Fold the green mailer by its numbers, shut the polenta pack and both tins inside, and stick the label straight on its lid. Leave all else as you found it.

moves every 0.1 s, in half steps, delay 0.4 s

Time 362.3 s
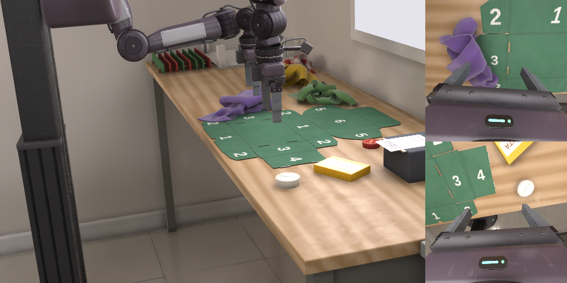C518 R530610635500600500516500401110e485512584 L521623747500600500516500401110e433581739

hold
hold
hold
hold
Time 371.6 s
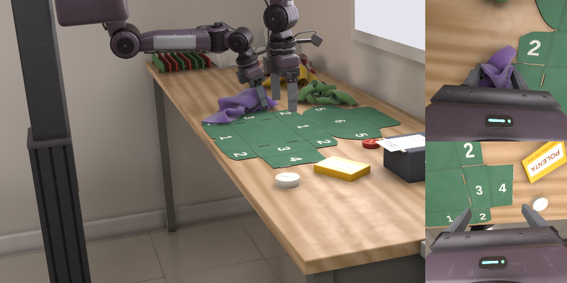C518 R535610646500600500523500403110e494512592 L529640763525597506522500403060e426581761

L498498500500500498490
L498498500500500498490
L496500501500500500490
L496500503500500500490
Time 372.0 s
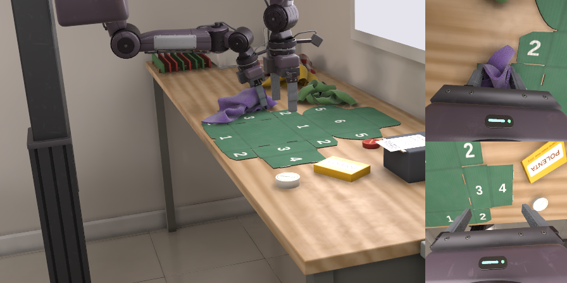C518 R535610646500600500523500403110e494512592 L529640763525597506522500403051e426581760

L498500502500500500490
hold
L498498500500500500490
L496500501500500500490
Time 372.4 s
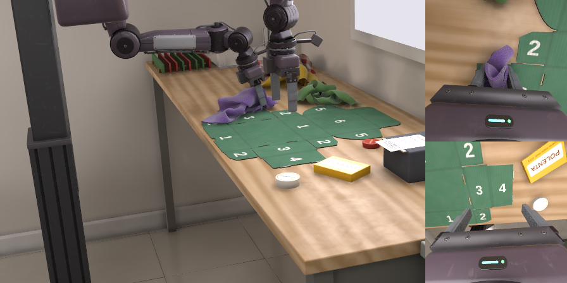C518 R535610646500600500523500403110e494512592 L529640763525597506522500403041e426581761

L496500501500500500490
L498500500500500500490
L498500500500500500490
hold
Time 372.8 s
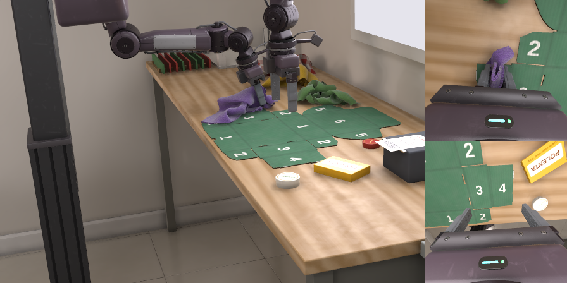C518 R535610646500600500523500403110e494512592 L529639763526597506522500403023e426581761

L498500500500500500491
L498500500500500500491
L498500500500500500492
L498500500500498500492
L498500500500498500493
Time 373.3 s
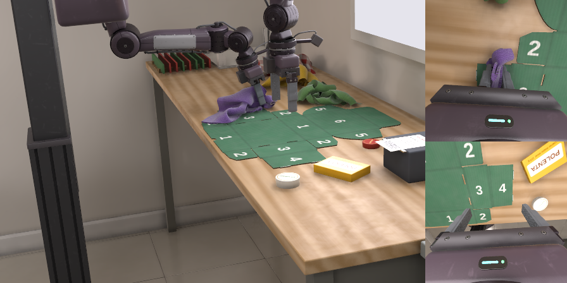C518 R535610646500600500523500403110e494512592 L529639763526596506522500403018e426581761

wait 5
L493476505
L490450510498500500500
L487426515
L487414517
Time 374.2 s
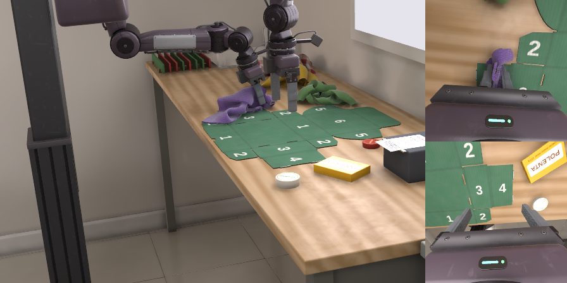C518 R535610646500600500523500403110e494512592 L529639763525597506523500403015e426581761

L489430514
L490454510
L495476505
hold
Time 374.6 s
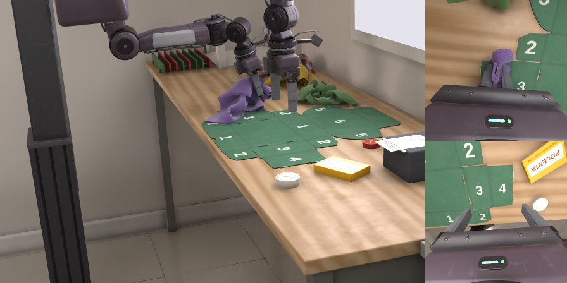C518 R535610646500600500523500403110e494512592 L527627766526597505523499403014e425582754

hold
hold
hold
hold
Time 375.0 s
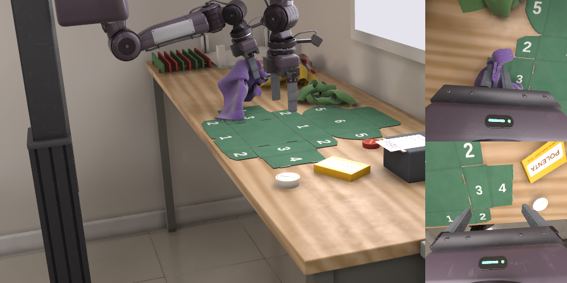C518 R535610646500600500523500403110e494512592 L526619767525597505523499403014e426582751

L496498503
L494498503
hold
L496498501
